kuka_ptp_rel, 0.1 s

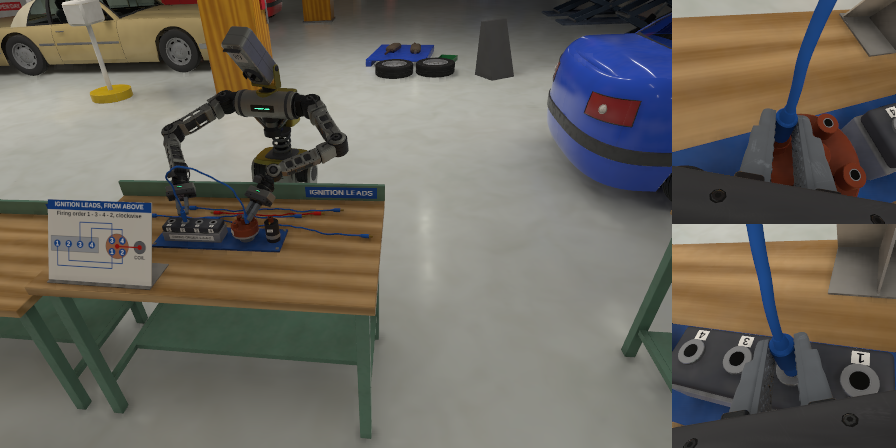R joints 67 41 -83 82 -128 23 25, 644 -132 126, 73 46 -51, 53 -85 1, 18. L joints 70 43 -88 94 -154 39 62, 620 149 128, 79 -25 -55, -31 -95 0, 15. Torso joints 475. Base. Camera 1846 969 1013, -78 -29 -55, -31 95 -6

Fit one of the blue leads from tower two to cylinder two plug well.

R: PTP_REL {A1 0.56, A2 -0.35, A3 -2.00, A4 -0.94, A5 -0.60, A6 -1.51, A7 1.41}
R: GRIP(0.0)
L: PTP_REL {A1 -0.20, A2 -0.21, A3 -0.08, A4 -0.66, A5 -0.02, A6 -0.49, A7 -0.11}
L: GRIP(0.5)
